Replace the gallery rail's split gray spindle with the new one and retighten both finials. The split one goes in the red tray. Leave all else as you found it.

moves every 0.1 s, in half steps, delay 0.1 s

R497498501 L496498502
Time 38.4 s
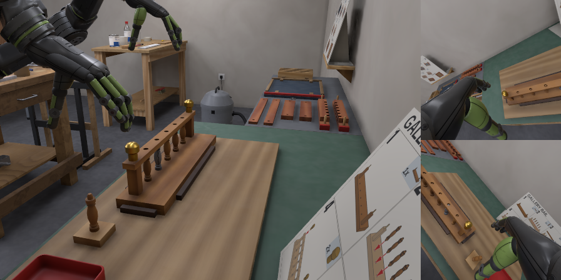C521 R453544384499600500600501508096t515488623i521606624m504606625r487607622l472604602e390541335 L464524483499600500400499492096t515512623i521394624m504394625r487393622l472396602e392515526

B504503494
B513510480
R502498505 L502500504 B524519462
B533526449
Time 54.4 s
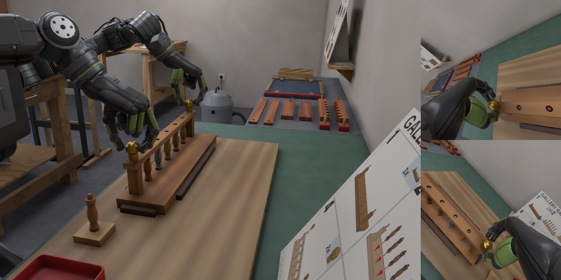C521 R465561401500600500600500500028t515526624i525569626m506568625r490543556l478542551e385511349 L486561484500600501403500476028t515474624i524431625m505431625r490457556l478458551e425522548

R499498502499602502500i499500500r500498506l501498505 L497500501500602500500r500501504
R497498501500598500500r500499504l500499503 L497498501500598500500i500499500r500503504l501502506
R497500501500596500500r500500503l500500502 L498500499500594500500r500502504
R498500499499594502500r500500502l500500502e547492584 L498498499498594499500l500500503
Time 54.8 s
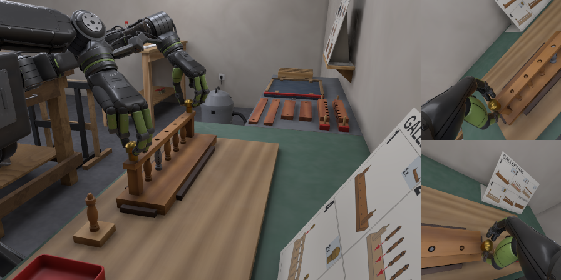C521 R465560402501600501567500425030t515525624i524570626m506569625r490540562l479539556e394502365 L486561484500600501417499556030t515476624i524431625m506430625r490459561l478460555e422530557

R498500499499594502500t500501501i500497500m500497500r500500504l501500504 L498498499498594499500t500498500i500501500m500501500r500499504l500500503e526536471
R497500501501590503500t500504501i500494500m500495500 L498500499500592500500t500496500i500504500m500504500
R496500500502586501500m500495500 L497500498502588501500
R497498498500566500500t500503500i500498500m500499500 L498498496500566500500t500496500i500504500m500504500
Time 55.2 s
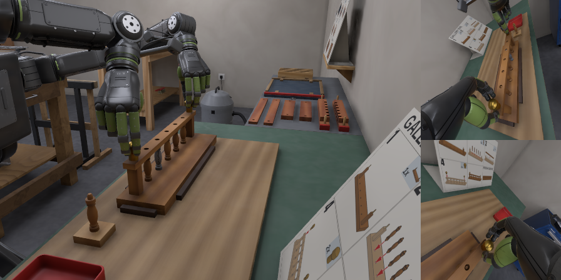C521 R465561402500600500502500400027t515525625i524567626m506567625r490540565l479539559e404503382 L486561484500600500474500597028t515474624i524431625m506431625r490460565l478461559e427537552

R497498498500540500500t501513496i499494498m500494497r500500499l500500499 L496498495500540500500t501500500i499500500m500499500
R496498500500512500500t502522493i498490497m500490496r500500497l500500497 L494498499501514498500t502483495i498507498m500507497r500500499l500500498
R497498498500488500500t502523492i498489496m500489495l501500497 L496496500501490498500t504465485i497516494m499516493r500500497l501500497
R497498498500460500500t502523491i498489496m499488495r500500497 L498496499500460500500t507453474i497523491m499523489
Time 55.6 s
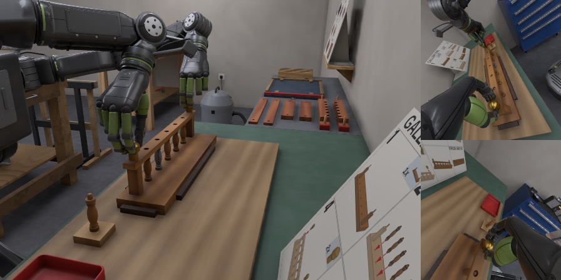C521 R465561402500600500469500405020t515529624i524563625m506565625r490540565l479539558e408506387 L486561484500600500507500600022t515472624i523435625m506434624r490459566l478461560e431537544

R497496498500432500500t502523492r500500497l501501498 L498496496500432500500t506457476r500500497l501499497
R497496498500414500500l500500498 L497496498500414500500i497523491r500500497e467490557
R497496498500406500500t501523492m500489496r500500497l500500498 L497496498500406500500t505460479i497520492m495520491l500500498
R497496498500404500500t501522492i499490497r500501497l500500498e454490428 L497496498500404500500t505467485i498516495m495517493r500500497l500500498
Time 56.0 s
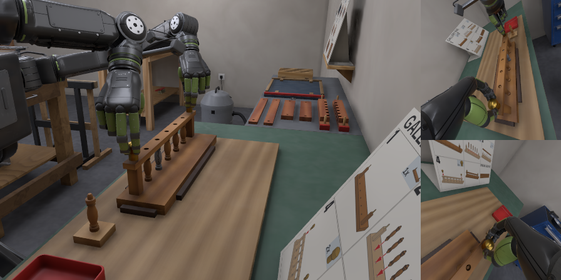C521 R465561402500600500514500401019t516530624i523563625m505564625r490540561l479540555e402503379 L486561484500600500463500593018t515469624i523436624m510435624r490459562l479460556e426537554

R498496496500402500500 L498496499498402499500t504474490i499512496m497513495l500500498
R498496496501400498500t500520493i499491497m500491496r500501497l500501498 L501496498498402499500t503481494i500509498m500509497r500500497l500499498
R498496496501400498500t499519494m500492497l500501498 L499496497500400500500t502486496i499507498m500507498r500499497l500499498e508460470
R498496496500398500500t499517495i499492498r500501498 L499496497500398500500t501489497i499505499m500505498l500499498
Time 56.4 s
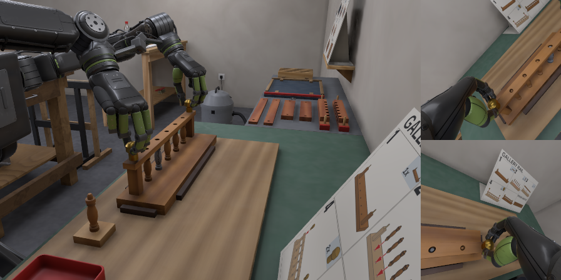C521 R465561402499600500577500437019t517530624i524563625m506564625r490541558l479540553e392503362 L486561484500600500410500543019t515469624i524436625m506436625r490460559l479460553e423531557

R498496496500400500500t498517495l500501499e461544432 L499496497500398500500t501490497l500499498
R499496497501402498500t498516495m500492497r500501499l500501499 L498496499500400500500t502487496r499499499
R499496497501406498500t498515495i498493498m500493497r499501499 L498496499500408500500t502481494i499508498m500508497
R499496497501418498500t498514496 L498496499500418500500t503479493i499509497m499509497r499499499e519476426
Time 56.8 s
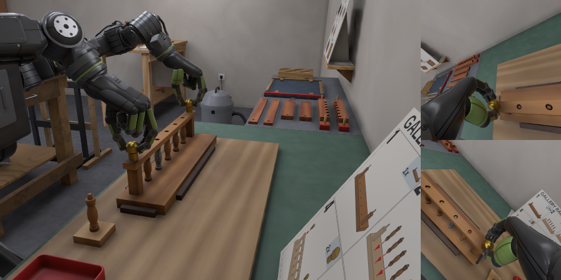C521 R465561402499600499600501507019t516529624i524563625m506564625r490542556l478541551e385513348 L486561484500600499405500469020t515471624i524436625m506436625r490459557l478458551e427523545

R499496497501442498500t498512496i499494498m500494498r500501500 L497496501500440500500t503477492i498510497m499510496r500499499e506464441
R499496497501468498500t499509497i499495498m500496498 L497496501502466501500t503483495i499507498m500507497
R499496497501494498500t499503499i500498499m500498499 L497496501502494501500t501494498i499502499m501502499e497486489
R499496497502518501500t500499500i500501500m500501500r500499500 L497496501500518500500t500501500i500499500m501499500r500501501e493492512
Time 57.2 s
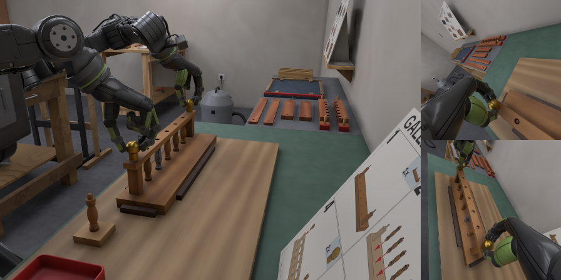C521 R465561402500600499587500549019t516529624i524563625m506564625r490543556l478542551e384520344 L486561484501600500427500432019t515470624i524436625m506436625r490458556l478458551e429518533

R498496499502548501500t500497500i500503500m500503500 L497496501500548500500t500504500i500497500m500497500
R500498500500574500500t500496500i500504500m500504500 L499498502500574500500t499504500i500496500m500496500
R499498502500588500500 L498498503500588500500
R498498503500596500500e523444552 L498500503499594502500t500502500r500500501l500500501e476526574
